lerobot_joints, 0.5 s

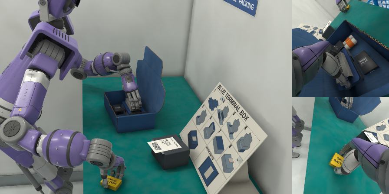R joints -8 45 44 96 90 -89 -79, 264 -475 837, -1 0 -100, 56 83 0, 40, tips 15 19 124, 21 74 126, 4 74 125, -13 73 122. L joints 45 26 -32 120 51 -82 -38, 420 34 880, 21 1 -98, -13 99 -2, 96, tips 15 14 122, 21 -107 124, 4 -107 125, -12 -108 121. Torso joints 445. Base. Camera 159 -1407 1646, 20 87 -45, 98 -19 6
{"right_j1.pos": -8.0, "right_j2.pos": 45.0, "right_j3.pos": 43.9, "right_j4.pos": 95.8, "right_j5.pos": 89.8, "right_j6.pos": -88.9, "right_j7.pos": -79.5, "right_grip.pos": 41, "right_thumb_x.pos": 15.2, "right_thumb_y.pos": 19.2, "right_thumb_z.pos": 124.4, "right_index_x.pos": 21.2, "right_index_y.pos": 73.7, "right_index_z.pos": 125.6, "right_middle_x.pos": 3.6, "right_middle_y.pos": 73.8, "right_middle_z.pos": 125.1, "right_ring_x.pos": -12.8, "right_ring_y.pos": 73.4, "right_ring_z.pos": 121.9, "left_j1.pos": 44.9, "left_j2.pos": 25.8, "left_j3.pos": -31.5, "left_j4.pos": 119.9, "left_j5.pos": 51.1, "left_j6.pos": -81.7, "left_j7.pos": -37.7, "left_grip.pos": 100, "left_thumb_x.pos": 14.9, "left_thumb_y.pos": 13.9, "left_thumb_z.pos": 122.4, "left_index_x.pos": 21.0, "left_index_y.pos": -107.0, "left_index_z.pos": 123.7, "left_middle_x.pos": 3.8, "left_middle_y.pos": -107.3, "left_middle_z.pos": 125.0, "left_ring_x.pos": -12.2, "left_ring_y.pos": -108.3, "left_ring_z.pos": 120.6, "t1.pos": 444.8, "forward.pos": 0.0, "left.pos": 0.0, "turn_left.pos": 0.0}

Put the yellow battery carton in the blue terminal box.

{"right_j1.pos": -8.2, "right_j2.pos": 44.9, "right_j3.pos": 43.4, "right_j4.pos": 95.5, "right_j5.pos": 89.1, "right_j6.pos": -89.1, "right_j7.pos": -79.4, "right_grip.pos": 26, "right_thumb_x.pos": 15.1, "right_thumb_y.pos": 30.0, "right_thumb_z.pos": 122.4, "right_index_x.pos": 20.3, "right_index_y.pos": 65.5, "right_index_z.pos": 124.7, "right_middle_x.pos": 3.8, "right_middle_y.pos": 70.6, "right_middle_z.pos": 125.1, "right_ring_x.pos": -12.8, "right_ring_y.pos": 71.9, "right_ring_z.pos": 121.7, "left_j1.pos": 45.6, "left_j2.pos": 27.9, "left_j3.pos": -34.4, "left_j4.pos": 118.6, "left_j5.pos": 52.0, "left_j6.pos": -78.9, "left_j7.pos": -36.6, "left_grip.pos": 100, "left_thumb_x.pos": 15.4, "left_thumb_y.pos": 13.4, "left_thumb_z.pos": 122.1, "left_index_x.pos": 21.0, "left_index_y.pos": -106.9, "left_index_z.pos": 123.7, "left_middle_x.pos": 3.9, "left_middle_y.pos": -106.7, "left_middle_z.pos": 124.8, "left_ring_x.pos": -12.1, "left_ring_y.pos": -108.5, "left_ring_z.pos": 120.6, "t1.pos": 459.0, "forward.pos": 0.0, "left.pos": 0.0, "turn_left.pos": 0.0}
